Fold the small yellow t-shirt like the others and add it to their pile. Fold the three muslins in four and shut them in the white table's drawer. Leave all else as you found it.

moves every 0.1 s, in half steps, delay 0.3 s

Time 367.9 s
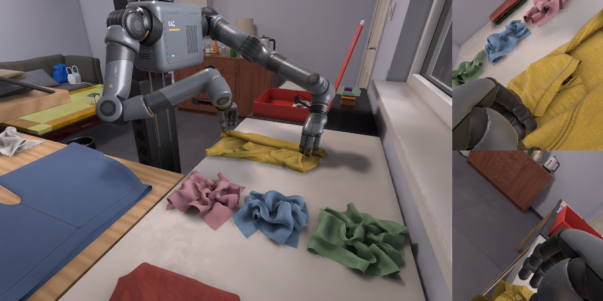C528 R505593477504599517526483595026t517526623i525568625m506568624r486568621e414566442 L580604445500600500541500591020t517471623i525434624m506435624r486439621e534525524

R491494459498508501500t500498500i500502500 L498480504r500498500e531542563
R487494452498510501500m500501500r500501500 L498468504t500504500i500497500m500496500r499493500
R485494448497510499500t500498500i500502500m500502500r500502500 L495462503t500502500i500499500m500498500
R484492447496510500500 L492462502t500503500i500497500m500496500r499493500
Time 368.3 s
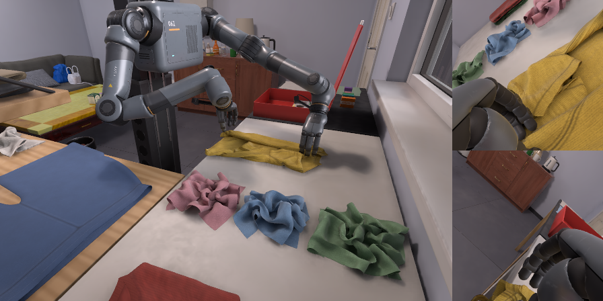C528 R505593474505599516528483594026t517525623i525568625m506569624r485569621e412565441 L580603445500600500541500591021t517472623i525434624m506435625r486439621e537530531

R486492445497508502500i500501500 L494464501
R487500447497508502500t500499500 L480478491
R489510446497508502500i500501500m500501500r500501500 L463496478i500500501
R489512446498506501500 L453502472i500501500
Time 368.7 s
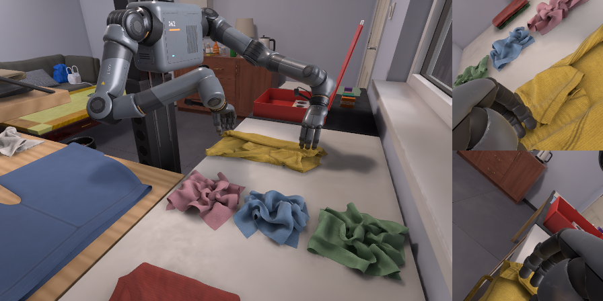C528 R501591462506599514535485592030t517523623i526570625m506570625r485571621e407562439 L578595445500600500540500591027t517475623i526431624m506431625r485431621e541532538

R489512443498506501500t500499500 L451502469i500501500m500501500r500501500
R489512446497506502500 L451504469
R490512448497506502500 L452506471
R493516465 L467510480
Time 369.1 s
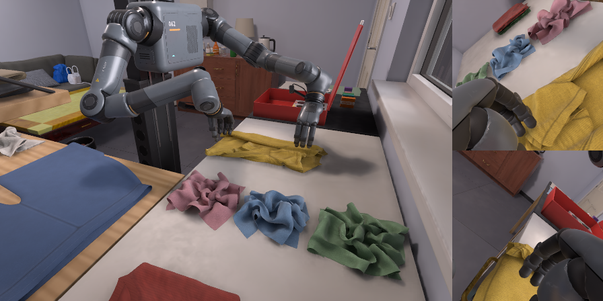C528 R499592450505599512540487591032t516523623i526571625m506571625r485572621e404560437 L570593441500600500540500591029t517476623i526431625m506430625r485430621e540534538

R496520486e500504507 L484516489
R499522498497500499500 L495520496
R501524502 L498520497
R501524502 L496520498
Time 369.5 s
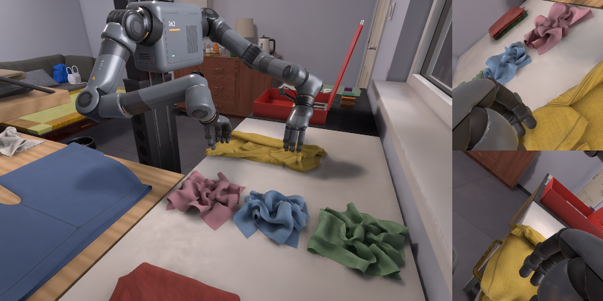C528 R497595441505599510543489589033t516522623i526571625m506571625r485572621e403559437 L562595435500600500540500591028t517476623i526431625m506431625r485431621e537536535

R500522500500500500500 L495518496
R497514499 L498514497
hold
hold
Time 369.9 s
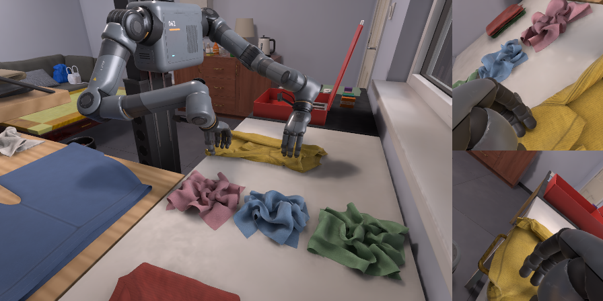C528 R497601441505599509543489589033t516522623i526571625m506572625r485572621e403560438 L561600434500600500540500591028t517476623i526431625m506431625r485431621e535537533

hold
hold
hold
hold
hold
